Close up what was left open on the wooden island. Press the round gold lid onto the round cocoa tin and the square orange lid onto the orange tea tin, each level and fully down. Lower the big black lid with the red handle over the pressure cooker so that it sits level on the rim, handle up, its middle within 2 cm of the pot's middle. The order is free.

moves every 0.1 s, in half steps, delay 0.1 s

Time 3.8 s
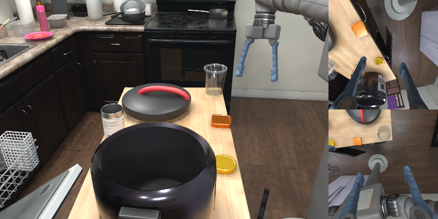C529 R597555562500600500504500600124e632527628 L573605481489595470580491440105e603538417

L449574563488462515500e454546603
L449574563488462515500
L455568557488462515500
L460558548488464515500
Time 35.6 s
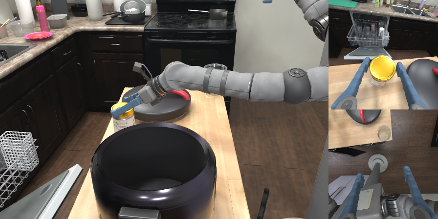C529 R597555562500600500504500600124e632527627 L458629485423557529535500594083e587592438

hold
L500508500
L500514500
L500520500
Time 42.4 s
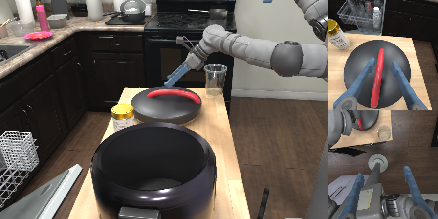C529 R597555562500600500504500600124e632527628 L502631537433573515521500598050e587578455

L489552493
L490542501
L492532501
L494520501
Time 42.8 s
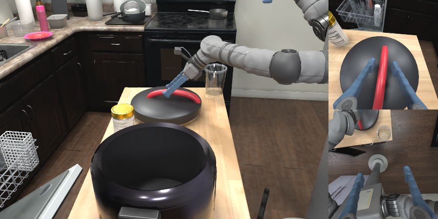C529 R597555562500600500504500600124e632527628 L500639535433573514521500598050e587583455

hold
hold
L500500500500500500460
L502500500500500500460
L502500500500500500460
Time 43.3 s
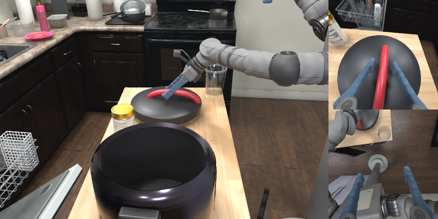C529 R597555562500600500504500600124e632527627 L500641535433573514521500598050e587585456

hold
L498500500500500500460
L498500500500500500476
hold
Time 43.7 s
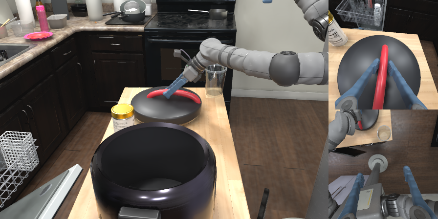C529 R597555562500600500504500600124e632527627 L500641535433573514521500598024e587585455

hold
L498480500
L498458500
L498418500500500500500
L502386502
L504366500
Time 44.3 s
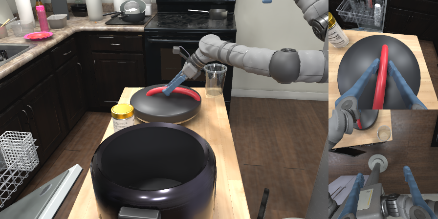C529 R597555562500600500504500600124e632527627 L499636535434574514521500598024e587582456

L502358500502498502500
L502354498502496502500
L502356498
L501360492500496502500
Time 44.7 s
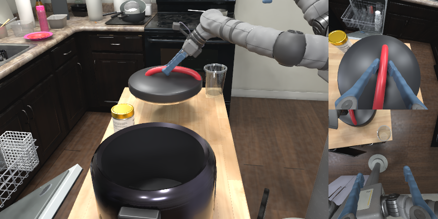C529 R597555562500600500504500600124e632527627 L500613535434574513520500598024e588568456

L500364480
L497376453500496502500
L496392425502496502500
L494420397502496502500
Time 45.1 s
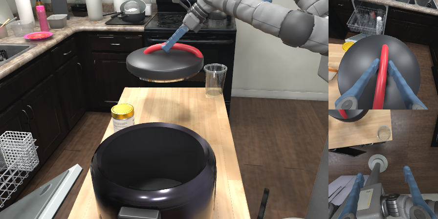C529 R597555562500600500504500600124e632527627 L500589532434574512518500598024e592555458

L493448380502496502500
L493472370500496502500
L493486366500494502500
L493492364
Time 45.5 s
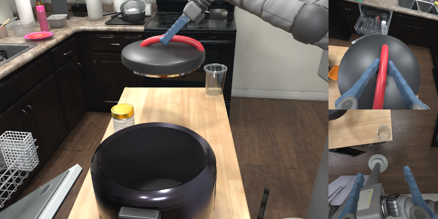C529 R597555562500600500504500600124e632527628 L498579512433573511516500599024e593550441

L493492364500496500500
L493494364
L493492366500496500500
L495492367
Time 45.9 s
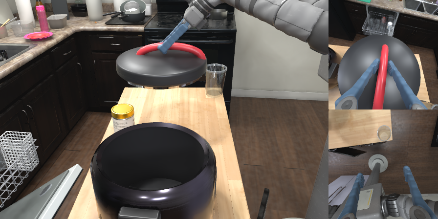C529 R597555562500600500504500600124e632527628 L497578487433573509514500599024e596551421

L495492367500496502500
L495492367500496502500
L495492367500494500500
L495492367500494500500
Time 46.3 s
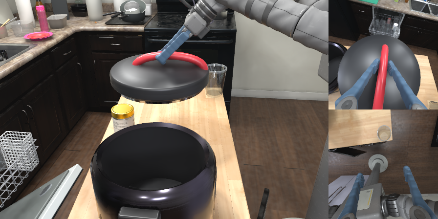C529 R597555562500600500504500600124e632527628 L496578463432573508512500599024e601553406

L493492366
L493492364500496502500
L493494364500494502500
L495494367
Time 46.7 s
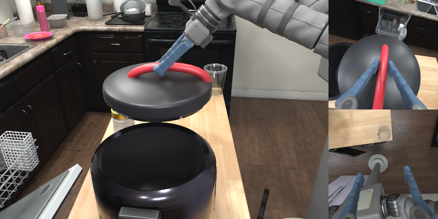C529 R597555562500600500504500600124e632527628 L494578438433573507511500599024e607556395

L495492367500494502500
L495490367
L495490367500494502500
L496492375
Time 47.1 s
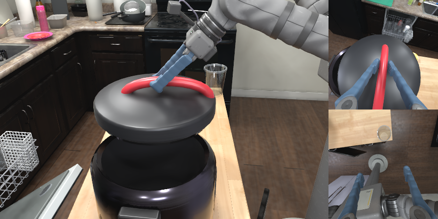C529 R597555562500600500504500600124e632527628 L493578414432573506508500600024e612558387

L497492389
L498492413498496502500
L499492439
L499494470
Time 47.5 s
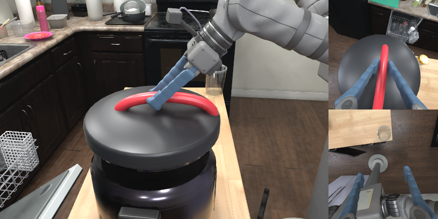C529 R597555561500600500504500600124e632527628 L492577393432573505506500600024e614559385

hold
hold
hold
hold
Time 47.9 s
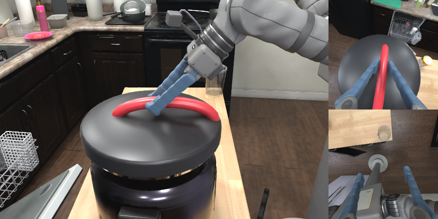C529 R597555562500600500504500600124e632527628 L491577389432573503505501600024e614559385

hold
L502492500
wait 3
L504506502
L504522502
L504536500
L504538498502502500500
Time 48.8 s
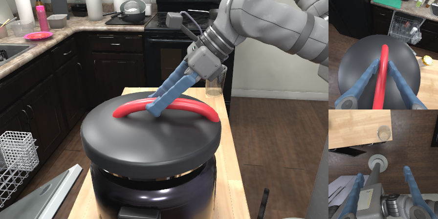C529 R597555562500600500504500600124e632527627 L492579389432573503505501600024e614560384

L504530498
L504522500
L502518500
L500514500
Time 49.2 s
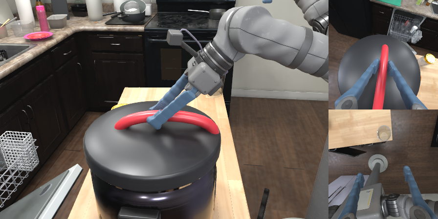C529 R597555561500600500504500600124e632527628 L492586389432573504506500600024e616564382

L500508500
hold
hold
L500504500500500500526
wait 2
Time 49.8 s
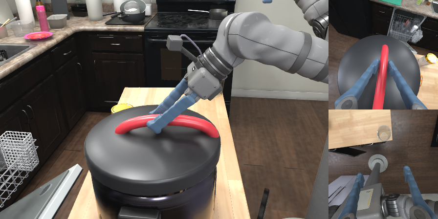C529 R597555562500600500504500600124e632527628 L492588389432573504506500600024e616565381

hold
hold
hold
L506496501
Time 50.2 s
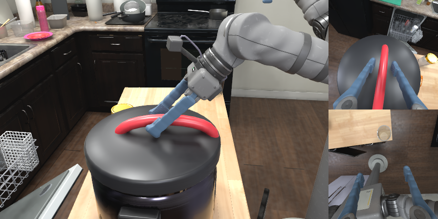C529 R597555562500600500504500600124e632527628 L491588389432573504506500600050e616566381

L516484500
L532466500
L547450497
L564442501500500500540
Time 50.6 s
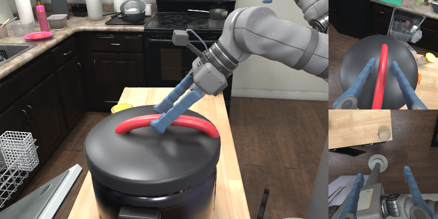C529 R597555562500600500504500600124e632527628 L495585389432573504506500600050e618565379

L582440507500500500540
L597450515500500500540
L606464524500500498540
L609476531500500498540
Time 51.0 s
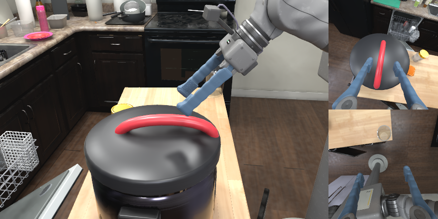C529 R597555562500600500504500600124e632527628 L510575391431572503505500600079e628561372

L611482533500502498534
L605486532
L595488529
L576492525
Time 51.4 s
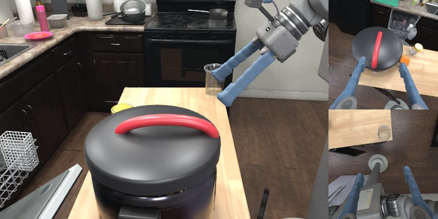C529 R597555562500600500504500600124e632527628 L530571396431572503506501600119e641562364

L556494518
L535496512
hold
hold
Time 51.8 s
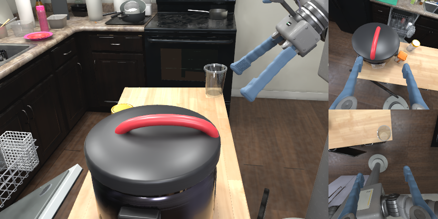C529 R597555562500600500504500600124e632527628 L539570399431572504506501600124e648563361

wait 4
L500502500
hold
hold
hold
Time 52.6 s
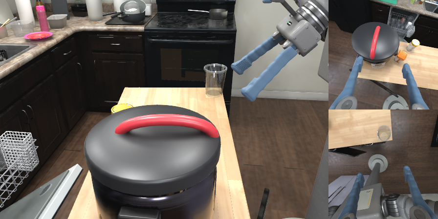C529 R597555562500600500504500600124e632527628 L539570400432573504506500600124e648563361

hold
hold
hold
hold
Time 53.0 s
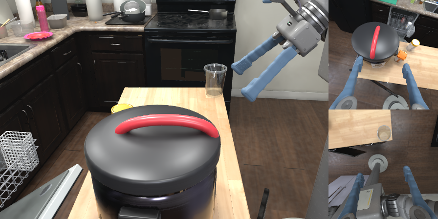C529 R597555562500600500504500600124e632527627 L539570400432573504506500600124e648563361

hold
hold
hold
hold
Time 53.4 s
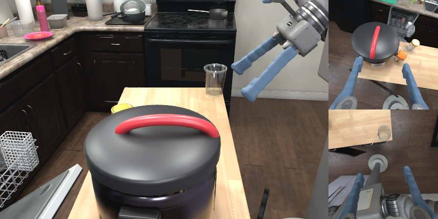C529 R597555562500600500504500600124e632527627 L539570400432573504506500600124e648563361

done
